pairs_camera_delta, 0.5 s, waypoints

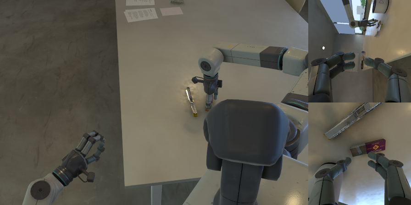R 261 -6 1165, 18 66 73, 35 -74 58, 39, tips 0 -29 145, 12 28 147, -12 28 147. L -168 120 840, 61 -59 53, 0 67 74, 19, tips 0 19 130, 12 -17 131, -12 -17 131. Camera 905, 1 -67 -74

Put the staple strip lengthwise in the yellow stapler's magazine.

R: position x=+1 y=+5 z=+6 rotation rx=-0.2 ry=+1.7 rz=+1.8 grip=-16 thumb thumb_x=+0 thumb_y=+8 thumb_z=+0 index index_x=+0 index_y=-9 index_z=+0 middle middle_x=+0 middle_y=-9 middle_z=+0 | L: position x=+0 y=+0 z=+0 index index_x=+0 index_y=+0 index_z=+0 middle middle_x=+0 middle_y=+0 middle_z=+0
